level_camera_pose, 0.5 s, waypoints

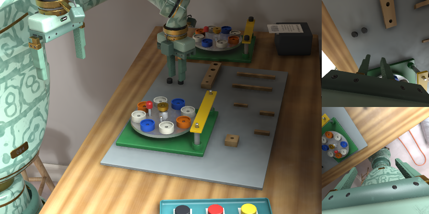R -233 500 1050, 0 100 0, -57 0 -82, 110. L 20 711 1392, 0 100 0, 68 0 -73, 30. Base. Camera 794, -2 51 86, 100 4 0
R442625513500600500443500418110 L505678598500600500568500427030 B500500500

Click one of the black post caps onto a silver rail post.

L500686620500600500543500410030
